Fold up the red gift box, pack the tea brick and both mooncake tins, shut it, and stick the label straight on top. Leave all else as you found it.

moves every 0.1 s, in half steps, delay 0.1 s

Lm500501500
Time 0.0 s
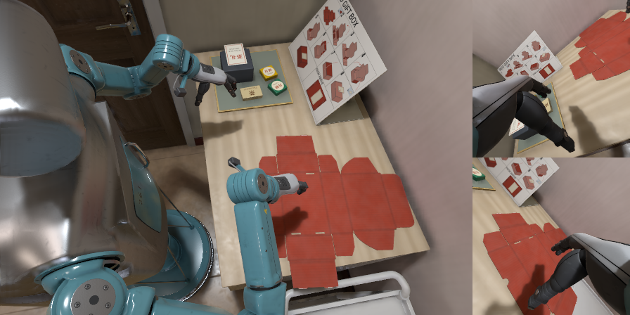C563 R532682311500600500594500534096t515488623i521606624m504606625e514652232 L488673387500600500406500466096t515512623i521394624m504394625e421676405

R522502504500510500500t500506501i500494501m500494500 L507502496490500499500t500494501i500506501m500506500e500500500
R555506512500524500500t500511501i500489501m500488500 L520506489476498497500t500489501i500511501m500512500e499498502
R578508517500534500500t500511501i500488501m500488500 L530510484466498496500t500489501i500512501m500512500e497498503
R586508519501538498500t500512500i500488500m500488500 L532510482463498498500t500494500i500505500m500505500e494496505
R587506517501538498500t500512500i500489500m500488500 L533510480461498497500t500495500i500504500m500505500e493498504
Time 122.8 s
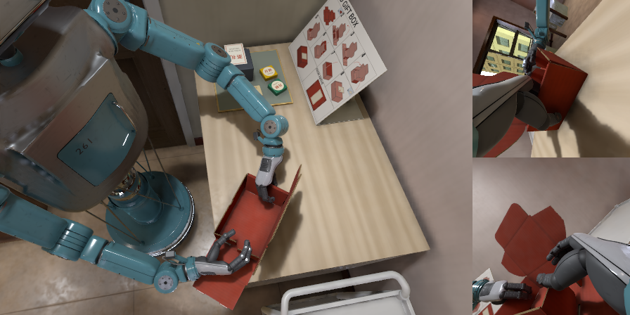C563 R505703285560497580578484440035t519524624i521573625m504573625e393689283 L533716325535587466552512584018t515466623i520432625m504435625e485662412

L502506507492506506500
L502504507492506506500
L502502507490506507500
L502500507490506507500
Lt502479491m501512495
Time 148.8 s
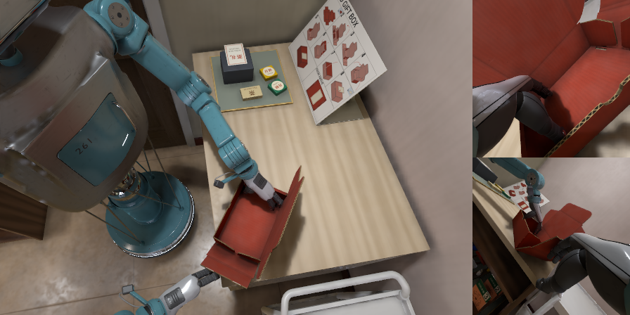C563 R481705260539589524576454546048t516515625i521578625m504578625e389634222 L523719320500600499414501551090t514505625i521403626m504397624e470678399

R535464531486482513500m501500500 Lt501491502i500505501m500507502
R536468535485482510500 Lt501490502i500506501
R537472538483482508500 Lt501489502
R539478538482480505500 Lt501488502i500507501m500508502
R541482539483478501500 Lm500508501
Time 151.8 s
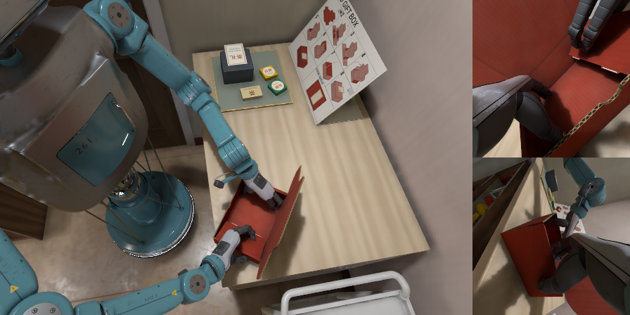C563 R510710281560580502527477593048t514515624i521579625m504577625e421636239 L522719320500600499414501551089t514505624i521403626m504398624e470678399

Rm500501500 Lt501500500
Lt501499500
R502508499498502499500t503507499i500497500m500499499 Lt501491501i500507501m500507502
R501508496496502499500 Lt501480502i500514501m500511502
R497510495494504498500t502507499i500497500m500497499 Lt502468500i500521500m500515501
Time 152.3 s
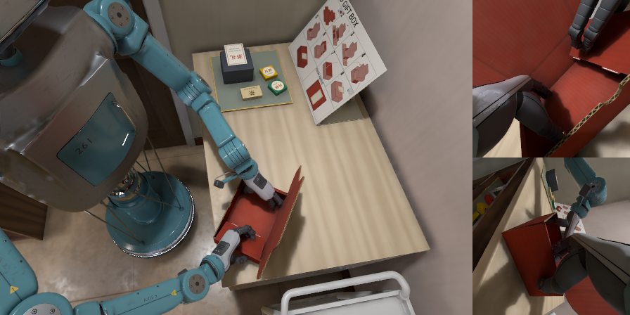C563 R510710281560580502528477593046t515517624i521579625m504577625e421637239 L523719320500600499414501552088t514504625i521404626m504398624e470678399

R498508493493504496500t502506500i500497500m500498500 Lt502468500
R498508493493504496500i500496500 L496518507i500516500
R496508491493504496500i500495500m500499501 L497502503t502473497i500515499m500508500
R496508491493504496500t502504500i500494500m500498501 L498488499504506501500t502477495i500515498m500509499
R497506489493504496500i500493500m500498500 L496480493504514499500t501482493i500517496m500515498
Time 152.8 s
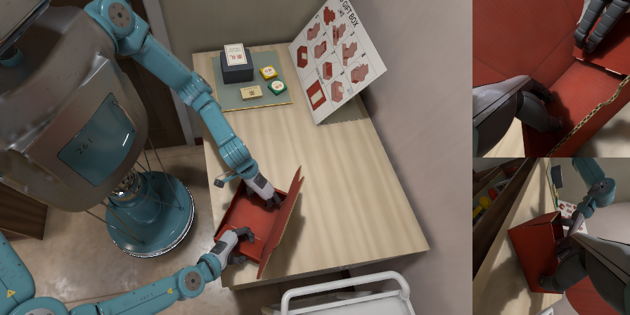C563 R510711280563578496529482594040t516521624i521578625m504575625e419637237 L522719321498600501414498552038t516473624i521424626m504415625e470678399

R496504491493504496500t502503500m500497500 L494478486507524498500t499517501i500492500m500503500
R496506493493504496500t502504499i500493499 L493486481506532500500i500488501
R495504494t502506499i499492499m500497500 L498492487504522499500
Rt502508499i499492499m500497500
Rt501508499i499491499m500497499 L498500499500502500500
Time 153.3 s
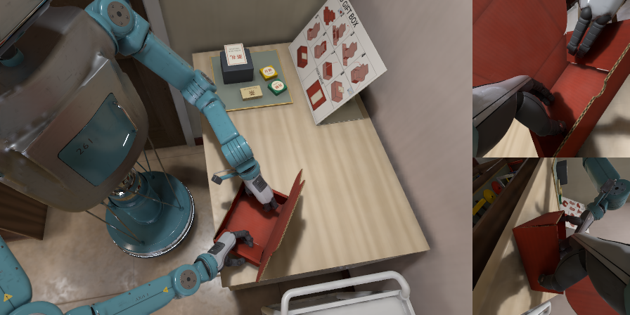C563 R509711278565575490531485594034t516524624i521575625m504571625e417639236 L521715318500600505426496567050t515485624i521420625m504420625e473675398

R500502500t502509498m500497499
Rt502511498i500490498m500497499 L500502500
R502500501501500498500t502511498i500490498
Rt502512498i500489498m500498500
R500500500t502511497
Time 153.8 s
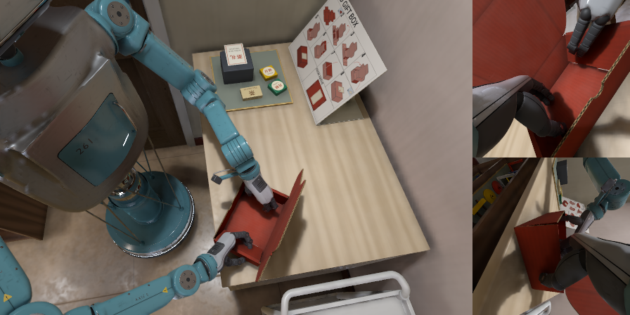C563 R509712278566575490531485594027t516528624i521572625m505567624e417639236 L521715318500600505426496567052t515487625i521420625m504420625e474675398

Rt502512497i500489498m500497500 L500500500
R498500499498500499500t502512497i499489498m500496500 L499498498500504500500
R497500497495502496500i499489497 L498498493502514499500
R495500496495504496500t503511497i499489497m500496499 L496496491504520499500
Rt503513496i500488497m500496499 L495496488506522500500
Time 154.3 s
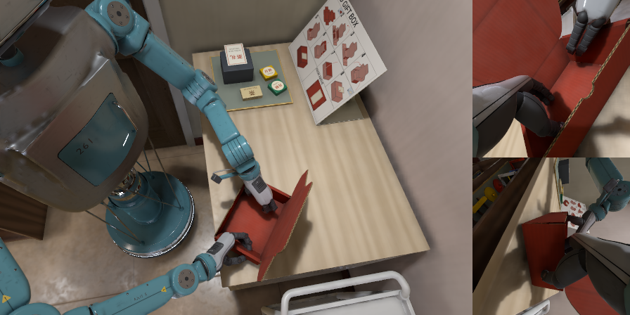C563 R509711277567574488532487594017t516533623i521567625m505563624e416639235 L520714317501600506430496572052t515487625i521420625m504420625e474674398

Rt503514496 L495494488506526500500
Rt503516495i499487496m500495498 L493496490506532500500
Rt504517494i499486496 L493498494506536500500
Rt504518494i499485496m500494498 L494500498506538500500
L494498500506538500500
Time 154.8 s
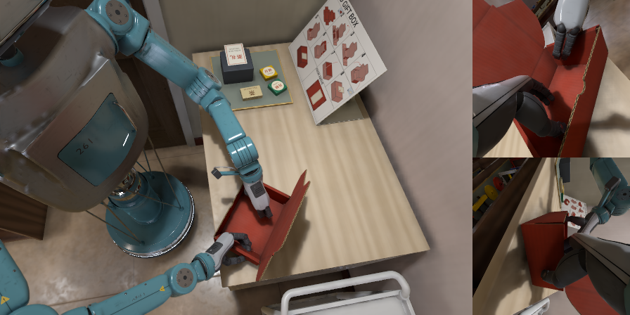C563 R508711277567573487533487594015t516534623i521565625m504562624e415639235 L519713315503599512452492587052t515487625i521420625m504420625e478671396

Rt504519493i499485495m500494498 L493500502506538500500
Rt504520493m500494498 L494500500507538498500
Ri499484495 L494500500507538498500
Rt504521492m500493497 L494500500508538500500
Ri500484494 L493500502508536500500
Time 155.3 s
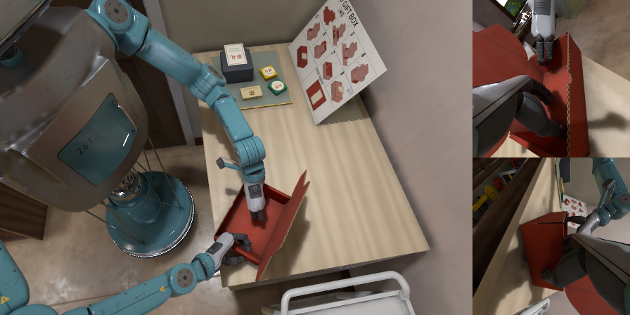C563 R508712277567573487533487594014t516534623i520565625m504561624e415639235 L517713315510598515484486598052t515487625i521420625m504420625e481667396

Rt504523491i500482494 L494500500506528500500
Ri500482493 L496500501502516499500
hold
Rt505524490
hold
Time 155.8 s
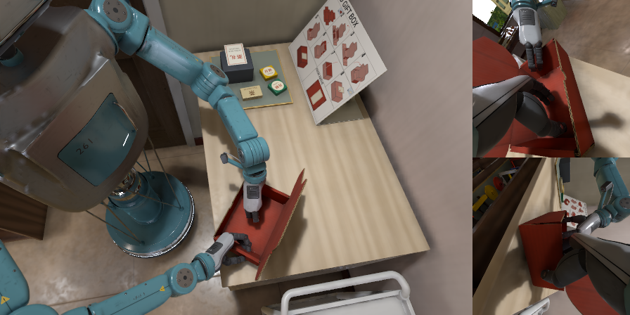C563 R508711277567573487533487594014t516534623i522564625m504561624e415639235 L516713315513598517501483598052t515487625i521420625m504420625e483665395

hold
hold
hold
R498500501
hold
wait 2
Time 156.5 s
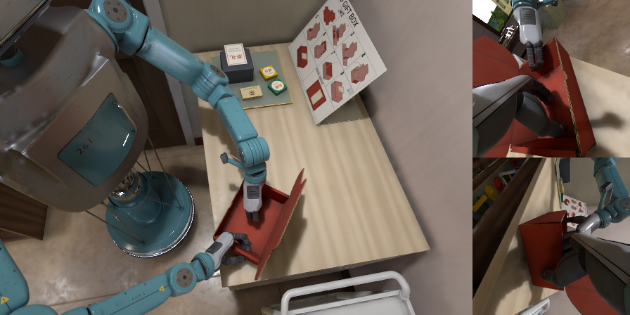C563 R508712277567573487533487594014t516534623i522565625m504561624e415639235 L516713315513598517501483598052t515487625i521420625m504420625e483665395

Lt502483500i500489500m500486501
Lt501483500i500487500m500485501
Lt503473494i501485499m501485500
Lt504472490i502485498m501485499
Lt504473488i502485497m501485498
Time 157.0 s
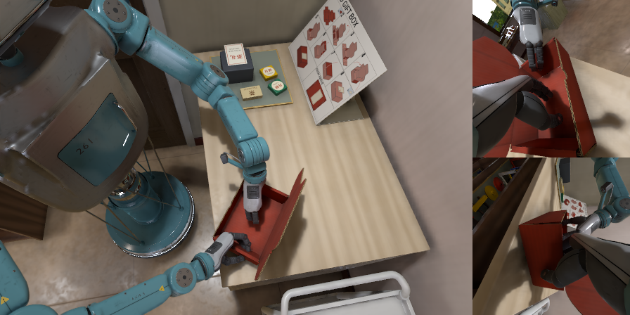C563 R508712277567573487533487594014t516534623i522564625m504561624e415639235 L516713315513598517501483599045t518465622i521405625m504404626e483665395

Lt505476485i502486496m500485497
Lt504478483i502486495m500485497
Lt504481483i501486494m500485496
Lt503485486i501486493m500485495
Lt503488489i501487493m500486494
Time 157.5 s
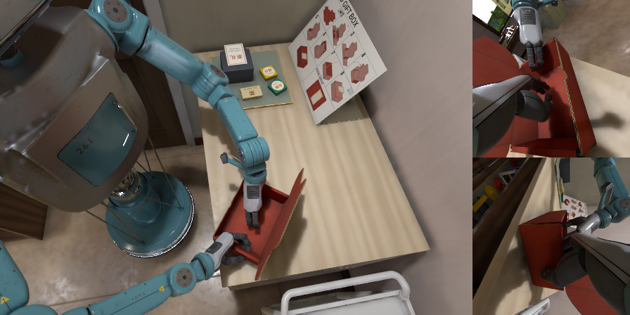C563 R508712277567573487533487594014t516534623i522564625m504561624e415639235 L516713315513598517501483599033t524429600i524382618m505380621e483665395

Lt502490490i501488492m500486493
Lt498493493i501491493m500487493
Lt495495495m500490494
L501504496498502501500t495498498i501495496m500493496
L503514490496506501500t497500500m500494497
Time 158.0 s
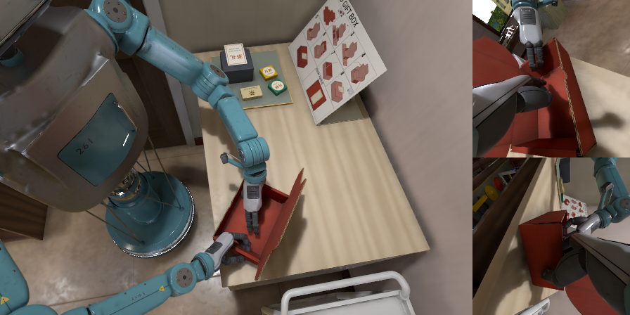C563 R508712277567573487533487594014t516534623i522564625m504561624e415639235 L516713315513598517501483599036t524416588i525370611m505360612e483665395

L502520486494508500500t498501501i500495495m500495497
L500522485494510500500t499502502i500495495m500495496
L498522487494508500500t499502502i500495495m500495496
L496522486t499503503
L492520483t498503504i501495495m500497498
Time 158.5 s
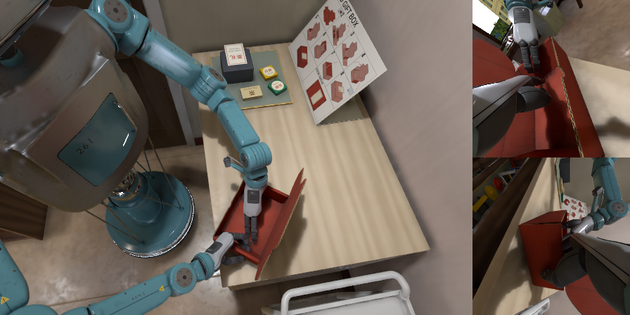C563 R508712277567573487533487594014t516534623i522564625m504561624e415639235 L517718312513599511508488599045t521418590i526365606m505352606e482666393

L491516481t498504505i501495495m500497498
L489510480t498504505i501495495m500497497
Rm501492497 L488502478t498505506i500496495m500497498
L486498475t498505506i500496495m500497497
L483498472i500496495m502494493
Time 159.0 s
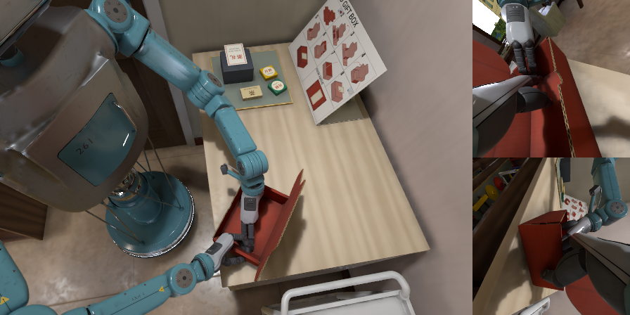C563 R508712276567573486533488594013t517534623i522563624m505560624e415639235 L514721307513599511507488599055t518424597i526359601m503350606e480667389

Ri498486495m500494497 L481496472t499503504m503495494
L481496472i502496495m505495494
Rt505524490i499491497m500495498 L486496477t499501502m505495494
L489496482t499500502i503496495
Rt505524490i500493498m500496499 Li504496495m506495494
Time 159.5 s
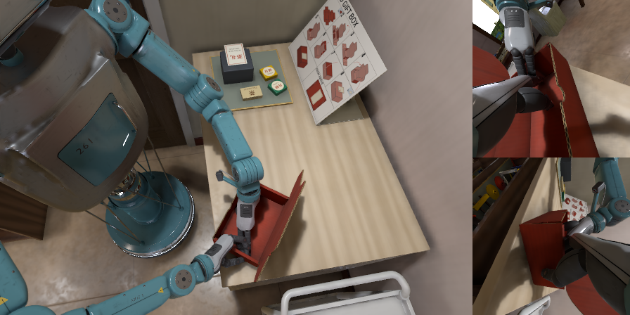C563 R508712275566573486533488593005t516536623i520555622m505556622e415639235 L512720303513598511506488599058t517428602i525361602m504350607e479667385

Li505496495m506496494
Rt505525489 Lt499500502i505496495m507496494
L492496493t500500502i505496495
Rm500498499 L495492509t501500502m502494493
L500488529t501501502i503496495m500493491
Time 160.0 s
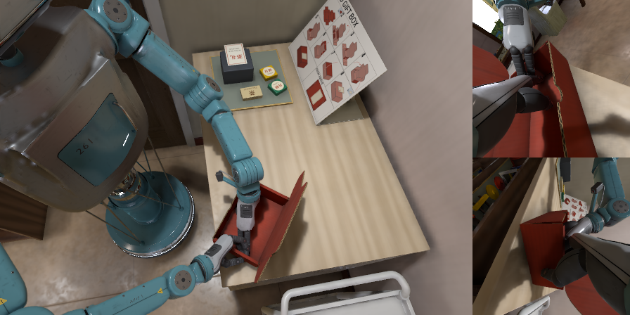C563 R507711276567573486533488594004t517536623i520555623m505555622e414639234 L512721303513599511506488599058t516428605i528360602m507350606e479667385

R503508511 L507480540498504499500t500501502i501496495m497492490
R501516504t504524490i500488496m500492497 L514474544496502499500i498496495m494492489
R498522501 L517468540494498500500t500501502i497496495m497498498
R498524499t503522491i499486495 L517466534492496500500m500502502
R498530501 L514480523496498501500t500500501i500496495m502504506
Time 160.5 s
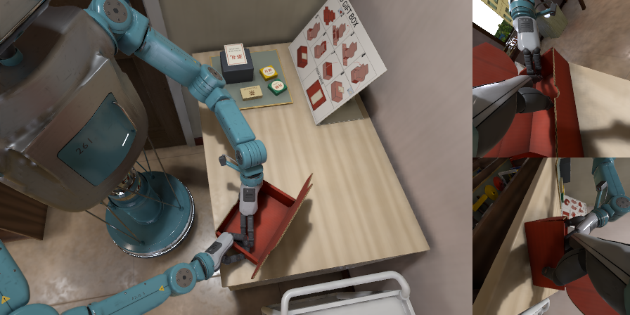C563 R508713277567573487533487594004t516539622i521558624m504557624e415641235 L514715313513599508506491599064t516429608i527357598m503342596e481667395

R496536501t502522490i499486494m500493497 L508494509498500501500t499500500m501503504
R496542501 Lt499499500
R494548500499498502500 Lt500499499i500500499m500501501
R493552502
R493558502 Lt500499499
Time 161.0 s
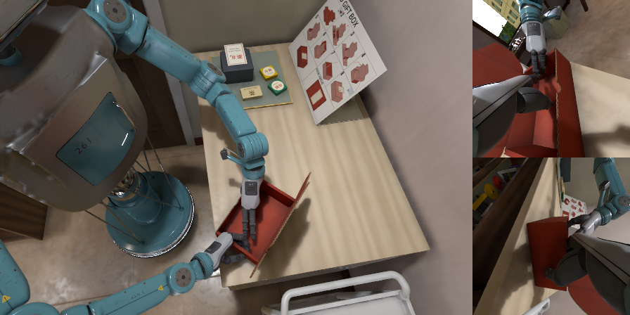C563 R508714278568572487533486593004t512539622i520558624m503557624e414643236 L515713315513599506505493600063t516428608i527355595m504346602e481667399

L505502497t500499499i500497496
R505504497500500500500 L505504497
Li500497496
hold
R500508500 Lt501500500
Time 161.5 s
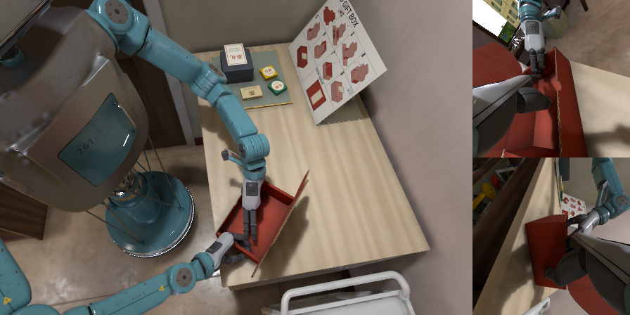C563 R508713278568572487534485593004t513540622i520559624m503558624e414643235 L516713315513599506505493600062t516427607i527355595m504347602e481667399

hold
L503484503t500529514i496522521m500542523
R500506500 L504450509t499557517i494549530m500558523
L504420514i495547526m500552517
L504410514t499539505i498534511
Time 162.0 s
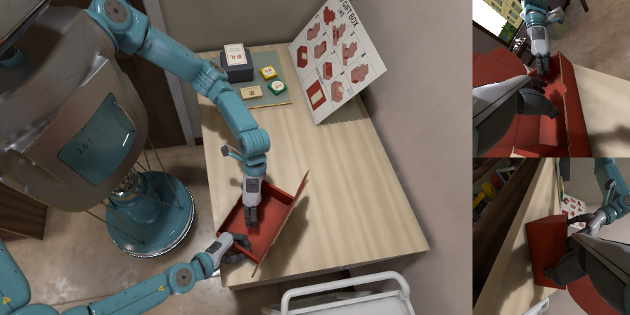C563 R508713278568572486534486593004t514540622i520559624m503558624e414643235 L516706316513599506505493600058t516462622i522387620m504392624e483666400

L506414516496496505500t499519501i499519502m500510500
L510430522492490512500t499509500i500513500m500510500
L515450527488484519500t500501500i500513500m500512500
R501506502499498502500t503521491 L515476527485480523500t500496500i500505500m500512500
R501506504 L514494529485478523500t500497500i500505500m500505500
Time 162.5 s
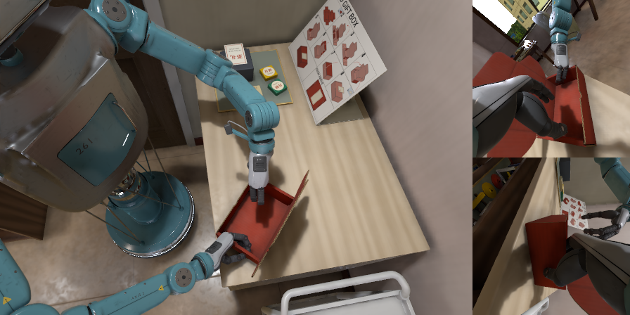C563 R508713278568572486534486593004t514540622i520559624m503558624e414643235 L518688321503600500497500600057t515488624i521418625m504415626e487660405

R502506507502496501500 L513502533483476522500t500497500m500505500
R503506511502496501500 L513500535483476522500t500498500i500504500m500501500
R504506516500494500500 L513502539483474524500t500501500i500501500m500502500
R505506520500494500500 L513500541483474524500t500497500i500503500m500502500
R504506522500494500500 L509502546483474522500t500499500i500499500m500501500
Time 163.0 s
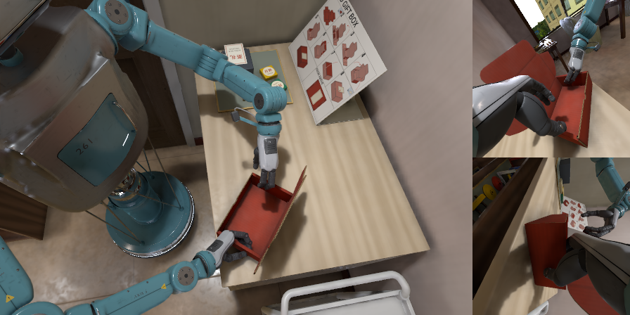C563 R509713279568572488531486594004t513540622i520559624m503558624e415643236 L520688329484597484474512596049t515485625i521422625m504421625e483664414

R505506524499492502500 L509502548483474522500t500499500
R505504526499492502500 L508502550483474522500i500499500
R506504529502492501500 L508502550483474522500
R506506529502492501500 L506502552483472522500
R506506529500492500500 L505502554481472522500
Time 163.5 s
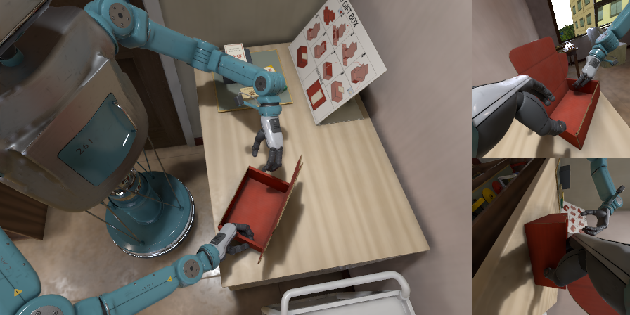C563 R511713285569572493525486596004t513540622i520558624m503558624e418643239 L522687341471589464450518584047t515484625i521422625m504422625e476667426

R508504531499490502500 L507502556481472522500
R508504531499490502500 L510504557481474522500
R508506531500492500500 L513506554481474522500
R506506531500492500500 L513506554481472522500
R508506531502492501500 L513506554482472520500
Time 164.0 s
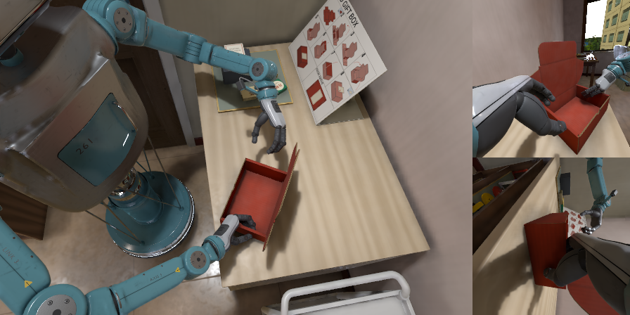C563 R513713292569572497519486597004t513539622i520558624m503558624e423642242 L524687355467574442427518566047t515484625i521422625m504422625e466670437

R508504531501492502500 L515506554482472520500
R506504531499492502500 L516506553480472519500
R507506527500492500500 L515506550479474521500
R507506525500492500500 L515506550479474521500
R505506524500492500500 L515506548480474519500
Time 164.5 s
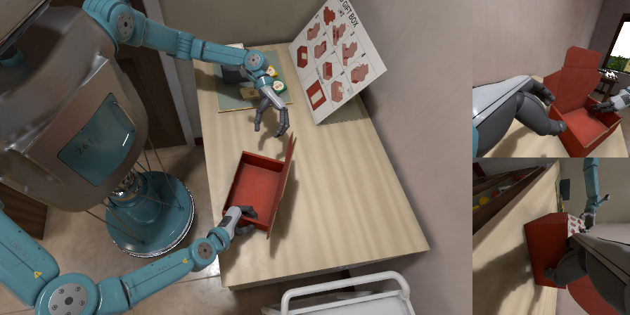C563 R515713299569572502512486598004t513539622i520558624m503558624e427642247 L528688368471557423410513542047t515484625i521422625m504422625e456672444

R503504524 L514508546480474519500
R503506520499494502500 L517508540480476519500
R503506518 L525508534480476519500
R504506516500496500500 L541510524483480516500
R501506511502496501500 L565516506489488509500
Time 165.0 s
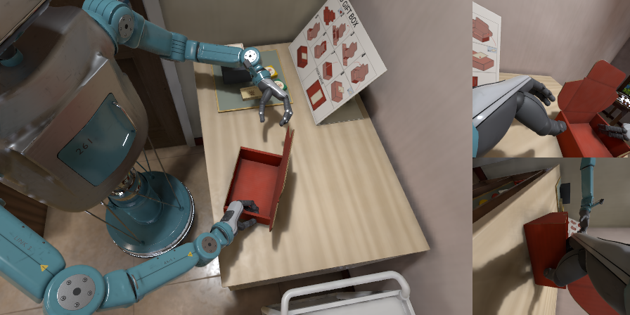C563 R516713304569572504508486599004t513539622i520558624m503558624e429642250 L534689378482537409402502520047t515484625i521422625m504422625e449675444

R500508506 L567516492
R500516506 L540510493
R498524506
R499532504
R499536504t506522491m501492497
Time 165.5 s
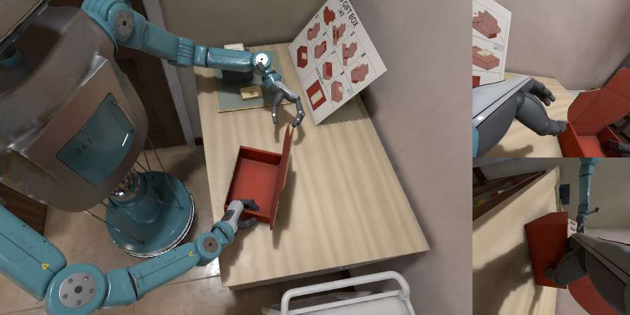C563 R516714304570572506507485599004t512539622i520558624m503558624e430643251 L544691377484534407401500517047t515484625i521422625m504422625e457675438

L504502499
hold
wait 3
L508504500
hold
L509504498
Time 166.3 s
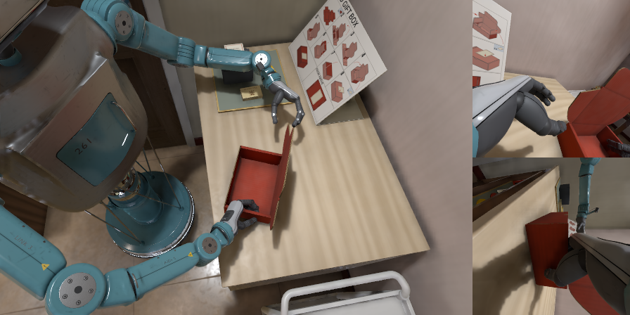C563 R516714304570571506507485599004t511540622i520558624m503558624e429645251 L544691377485534407401500516047t515484625i521422625m504422625e457675438

hold
hold
hold
Le499488516
Le504474535
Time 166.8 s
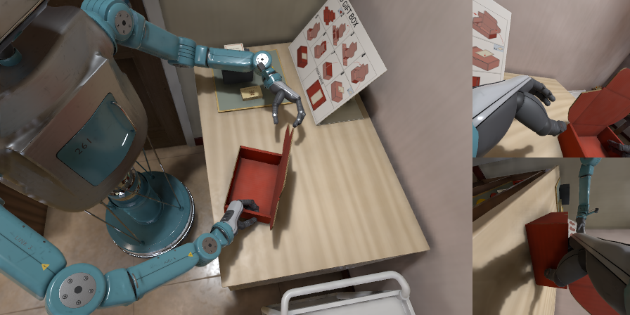C563 R516714304570571506507485599004t511540622i520558624m503558624e429645251 L544691377485534407401500516047t515484625i521422625m504422625e458675438

L504502501e510462545
Le512460543
Le514460537
Le514460531
L499506483500490500500
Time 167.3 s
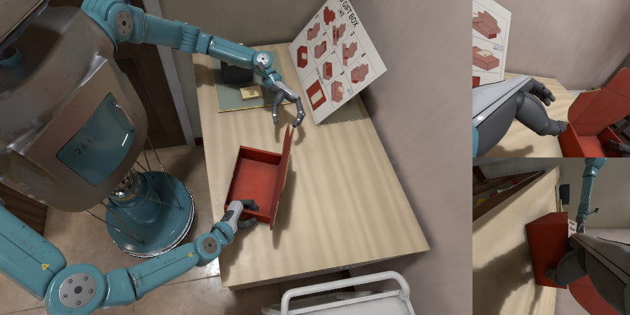C563 R516714304570571506507485599004t511540622i520558624m503558624e429645251 L544691377485534407401500516047t515484625i521422625m504422625e461667447

L487512461501478502500e485488523
L478512439499480502500e489492516
L482506432
L474504447500494500500
L455504474500490500500
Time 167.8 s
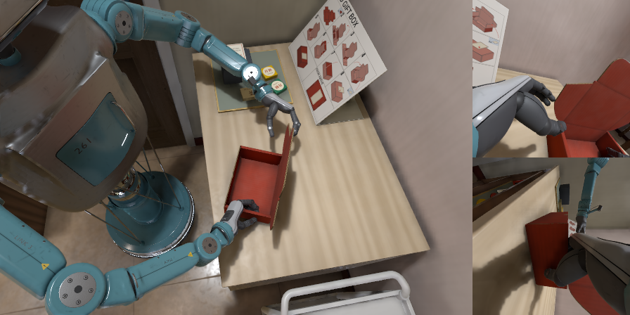C563 R516714304570571506507485599004t511540622i520558624m503558624e429645251 L540692365495534406400500505047t515484625i521422625m504421625e460663451

L442506485500484500500
L442504477500482500500
L452500463498480499500m500501500e531458509
L463502450499478502500e522498488
L478502439499476502500e520528468
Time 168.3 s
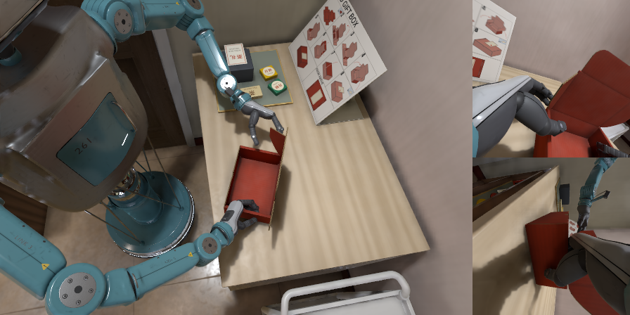C563 R516714304570571506507485599004t511540622i520558624m503558624e429645251 L526692359511533406401501488048t515484625i521420625m504421625e464651458

L492502433501476502500i500503500
L508500431502474501500
L520502433500472500500
L533502439500470500500i501503500
L545502446500470500500
